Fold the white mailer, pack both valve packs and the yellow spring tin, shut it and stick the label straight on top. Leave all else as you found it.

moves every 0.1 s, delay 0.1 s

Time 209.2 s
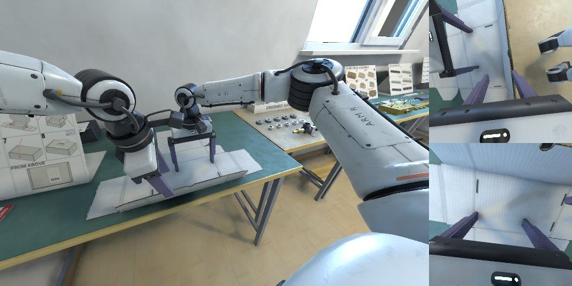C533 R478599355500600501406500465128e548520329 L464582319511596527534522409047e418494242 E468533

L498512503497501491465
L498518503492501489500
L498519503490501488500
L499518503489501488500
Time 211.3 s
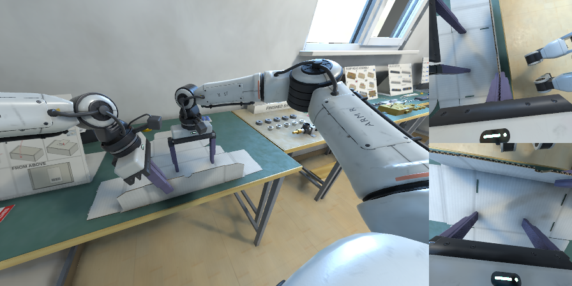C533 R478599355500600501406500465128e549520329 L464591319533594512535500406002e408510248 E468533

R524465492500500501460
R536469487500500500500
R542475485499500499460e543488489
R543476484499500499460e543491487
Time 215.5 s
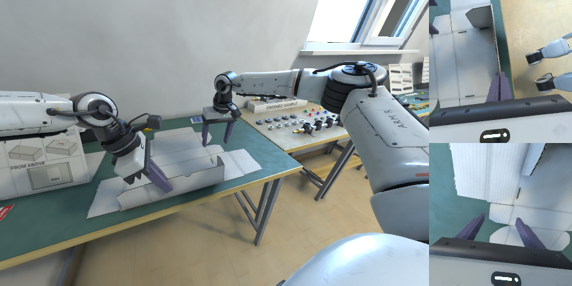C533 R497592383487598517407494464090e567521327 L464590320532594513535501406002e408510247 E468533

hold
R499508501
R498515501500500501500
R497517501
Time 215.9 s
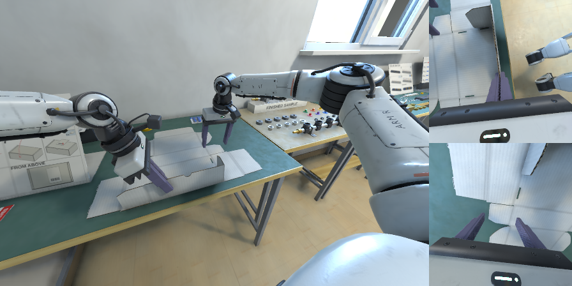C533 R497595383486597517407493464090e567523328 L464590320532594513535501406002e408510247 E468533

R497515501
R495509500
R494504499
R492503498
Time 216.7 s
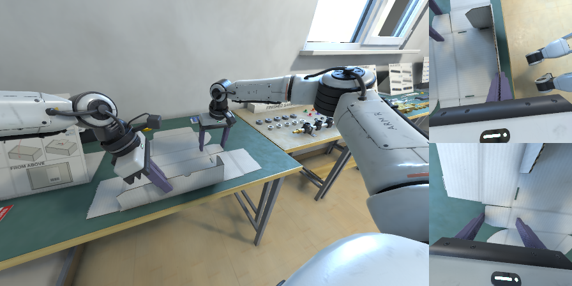C533 R494596382487597518407494464091e564523328 L464590320532594513535501406003e408509247 E468533

R490483495
R488485494
R486486493
R484488493
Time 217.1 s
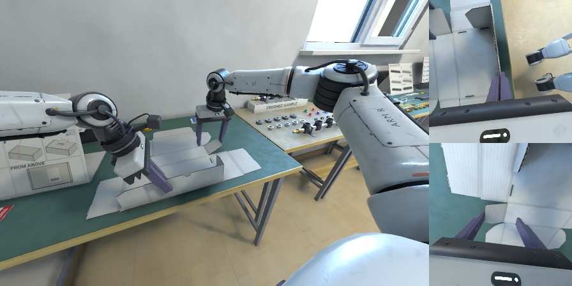C533 R491588381487597519407495464091e562520327 L464591320532594513535501407002e408509247 E468533

R481492492
R475500490e484495500
R468509487497500502477
R464519485496499505500
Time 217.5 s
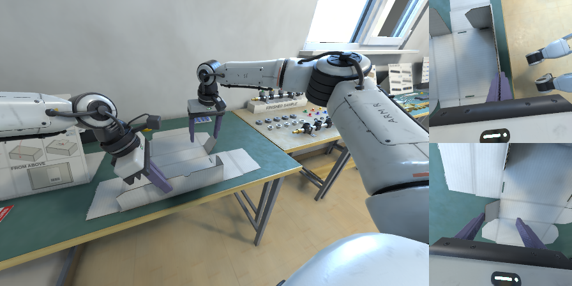C533 R483583380489597521407497464092e554517328 L463591320532594513537500407003e407510247 E468533

R465530484494499508460
R473548487493499509460
R492562496492499507500
R498534503
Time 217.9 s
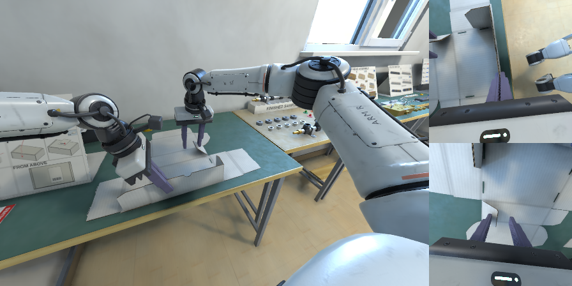C533 R473595374482597515408489463050e551522329 L464590319532594513536500407003e408509246 E468533

R498506499499500505500
hold
R499499499
R500481499498502500500
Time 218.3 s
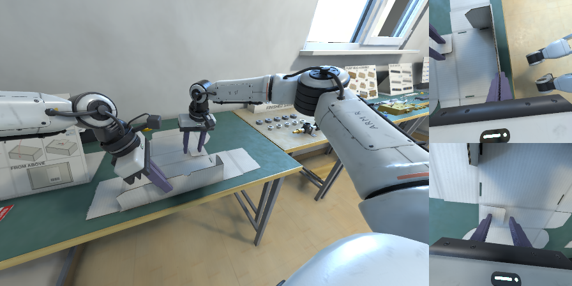C533 R473596374478596515408485463050e553523329 L464590320532594513536501407002e408509247 E468533

R501462501498506500513
R506464503496519500500e495480493
R511477503493533499524
R513487504493539498500
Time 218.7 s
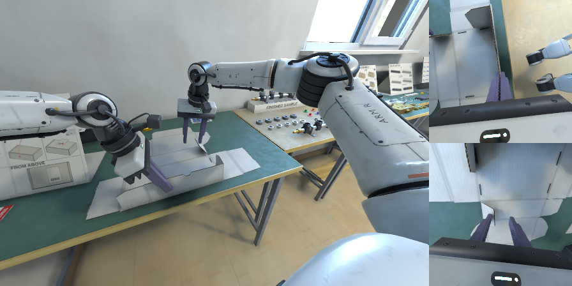C533 R476582375483597514402484492050e552516327 L464590320532594513536501407002e408509247 E468533

R514493504493540498536
R513496503492540498500
R513497503492540498512
R513498503493540498500
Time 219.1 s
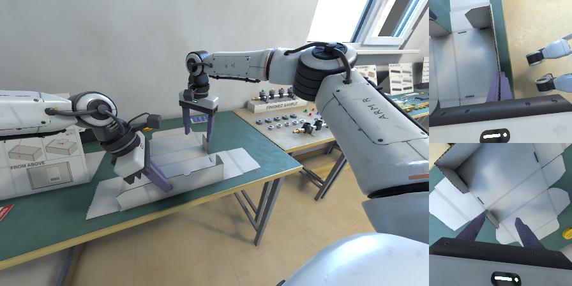C533 R482579376493599510415489552098e547513326 L464590320532594513536501407002e408509247 E468533

R513498503493540499512e490497499
R512497502492539499500e490498498
R511497502493536498500
R506499501496522499500
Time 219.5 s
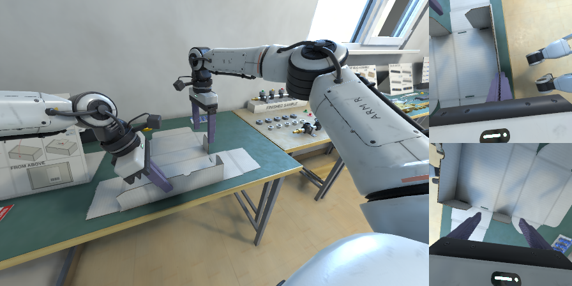C533 R487577377499600501460499591110e542513325 L464590320532594513536501407002e408509247 E468533

R502501501499507500500
R500501501500501500500
hold
R500504502
R502519505500498499500
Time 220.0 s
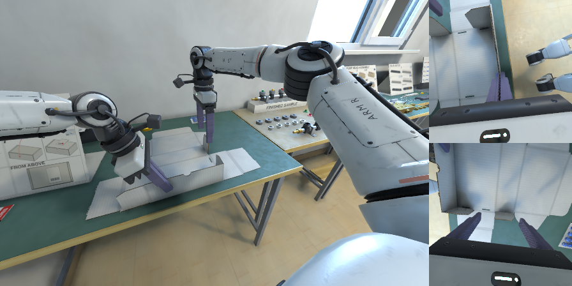C533 R488577376499600500466500594110e543513325 L464590320532594513536501407002e408509247 E468533

R505534508500497499500
R504542505e507520509
R502540501e508519508
R501524496
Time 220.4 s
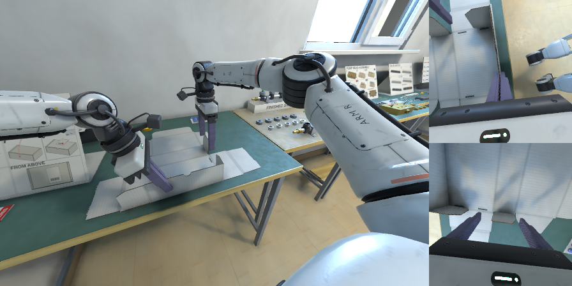C533 R489591378500600500463500593110e545521328 L464590320532594513536501407002e408509247 E468533

R502506493
R503492493
R503484495
R503482492
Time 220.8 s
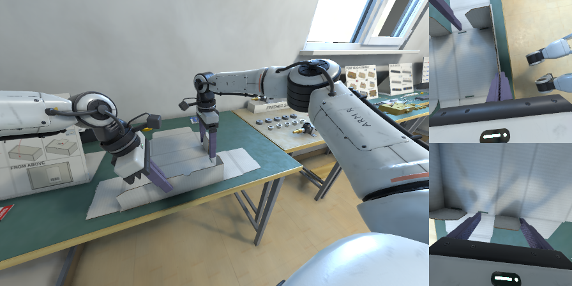C533 R490592376500600501464499593111e549519328 L464590320532594513536501407003e408509247 E468533

R504483490499500499496
R505485487
R505486485498500500483
R507488483
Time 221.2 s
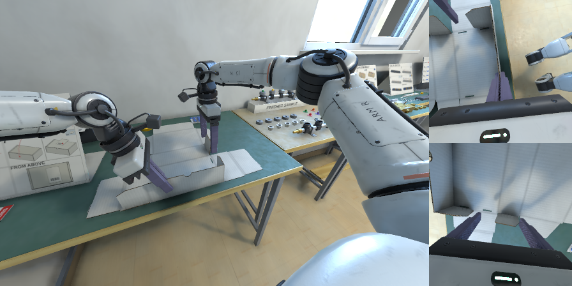C533 R492584372500600502464498593098e553514326 L464590319533594512533500406003e408510247 E468533

R508492480498499499483
R508497478
R509501477496500498487
R510505477
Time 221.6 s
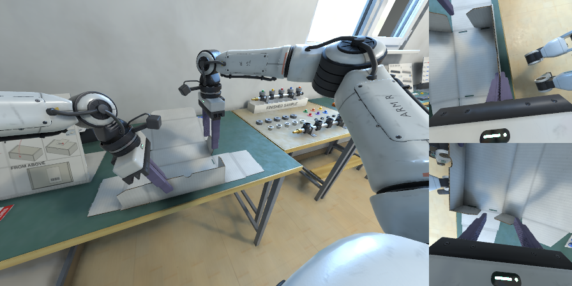C533 R494578365499600504463496593069e560511324 L464590319533594512533500406003e408510247 E468533

R510511478
R509516479e512500498
R508520482
R506519490
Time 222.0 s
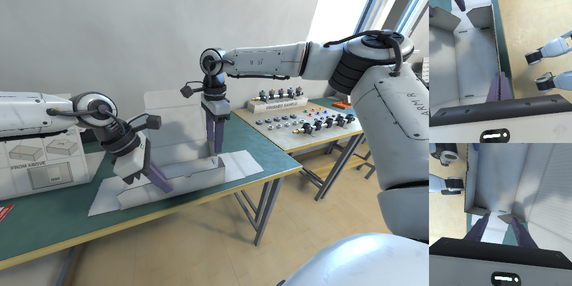C533 R497579356499600504463496593066e567509323 L464591320533594512533501406003e408510248 E468533

R503517497
hold
R502516501
R502515501
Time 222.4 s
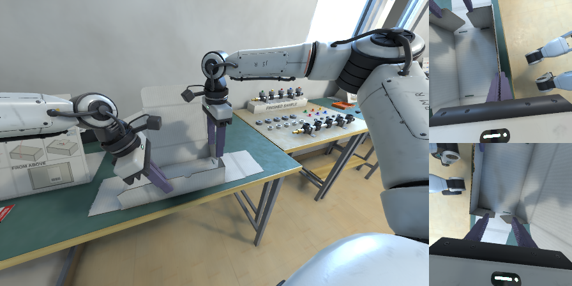C533 R498579354499600504463496593066e567510323 L464591320533594512533501406003e408510248 E468533

R502512501
R503508501
R505507497496503499500
R507508493496506499500
R506512494
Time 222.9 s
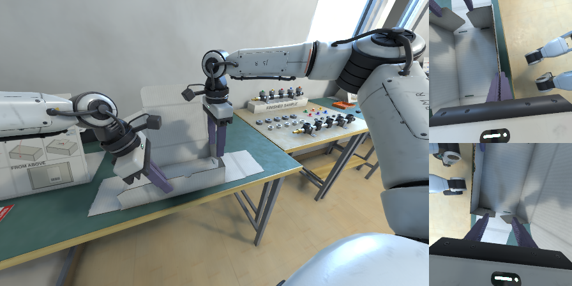C533 R499579353500600503466497594066e569509322 L464590319533594512533500406003e408510247 E468533

R503515497
R498516499
R495517500 L499510502
R497515500 L499506500
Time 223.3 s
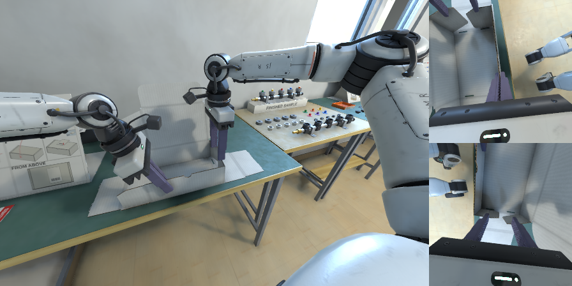C533 R499581352500600502468498595065e568510322 L464591320532594513534501406003e408510248 E468533

L500502500498498500527
R499515501 L500498500
R499515501497500500500 L500494501
L499494501
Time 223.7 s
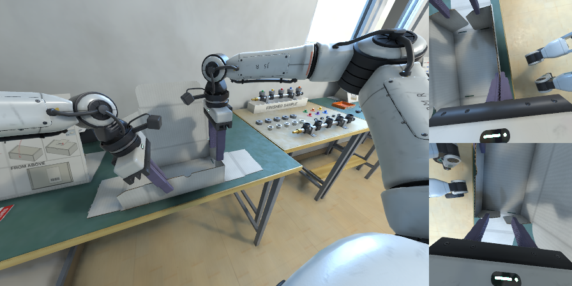C533 R498581351500600503468498595065e568510322 L464590319532594512535500406003e408509247 E468533

L497497500500499500524
L483502497500501500500
L468503493500502499504e481502486
L461504492499502499500
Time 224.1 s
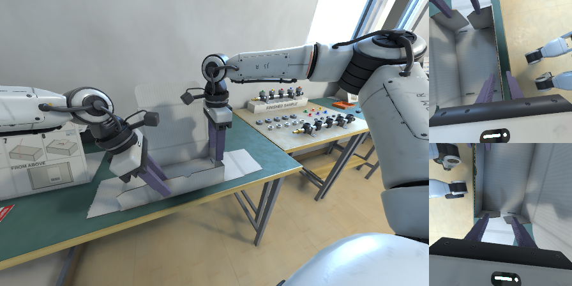C533 R498581351500600502469498595065e568510322 L459589318532594512534501406037e403509243 E468533

L461504493499502500513
L461501498
L462499504
L474499520
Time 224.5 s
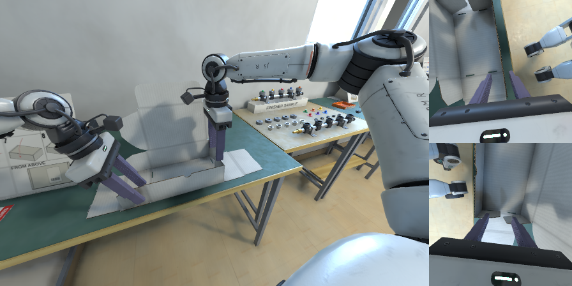C533 R498581351500600502469498595065e568510322 L442589316533594511532500405050e396512238 E468533

L489501534
L505502538
L517502535
L529502525e527503522
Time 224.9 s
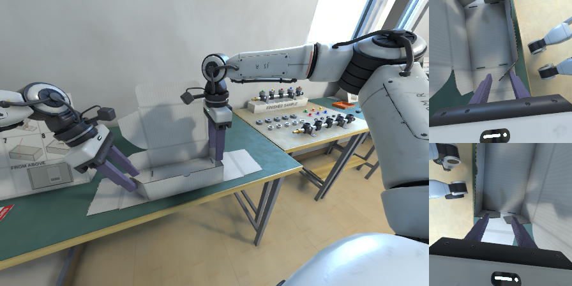C533 R498581351499600502469498595065e568510322 L439588328533594510532499405050e405519250 E468533

L536502513e522496513
L537501498
L532501487
L518501489
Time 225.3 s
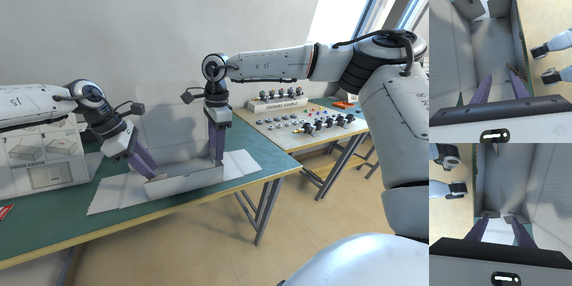C533 R498581351499600502469498595065e568510322 L454588331532594511532500405050e411515252 E468533

hold
L502502500
L502502500499501499500
hold
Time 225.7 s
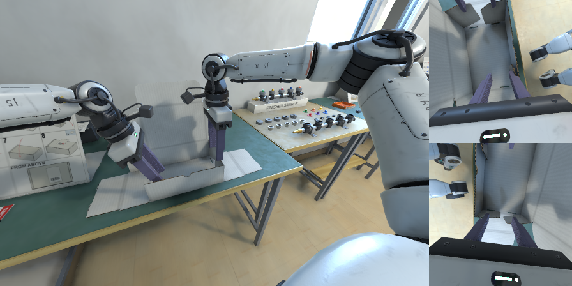C533 R498581351500600502468498595066e568510322 L456588329532594512532501405049e410514251 E468533

hold
L495499511499482495478
L487495521499464491460
L480494525499458490460
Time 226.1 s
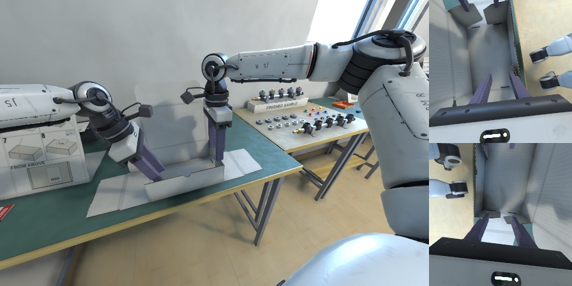C533 R498581351500600502468498595065e568510322 L455587332534593517549498413050e408513249 E468533

L479494524499459490460e496486489
L473491520500458490500
L466488514500458490500
L459486510499458490500e493483481
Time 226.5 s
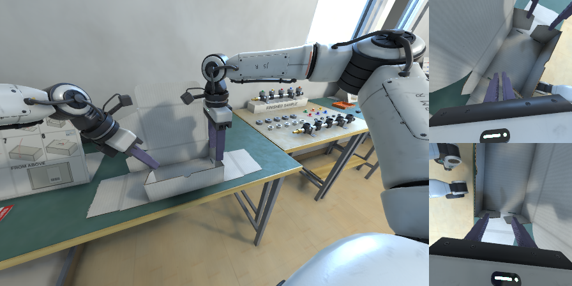C533 R498581351500600502468498595065e568510322 L444584340530588538591487460010e406506243 E468533

L457485510499460490500e492490484
L460491520499468493500e495503498
L466502530499477495500e501516514
L478523531499487497500
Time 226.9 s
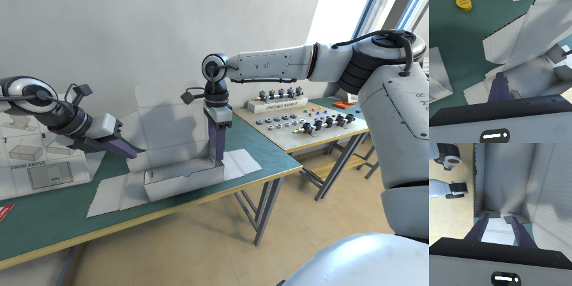C533 R498581351500600502469498595065e568510322 L426578347517585550596474512000e404507243 E468533

L489537522
L500531497e492512500
L507529470e485495483
L518528461e490487481
